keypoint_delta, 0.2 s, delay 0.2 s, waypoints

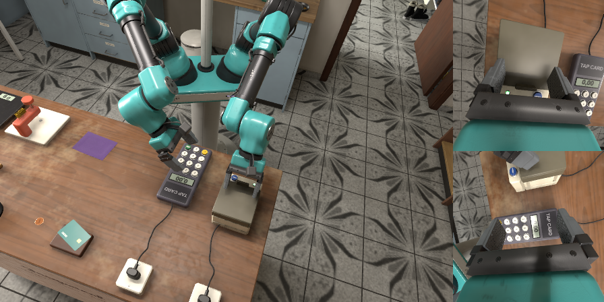R -74 688 507, 61 77 -20, -31 0 -95, 94. L 98 750 434, -18 82 -55, -95 0 31, 78. Camera 867, 6 80 60, 100 -7 0

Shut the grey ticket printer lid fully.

R500500500500500500500500500 L503472511492499503508499497
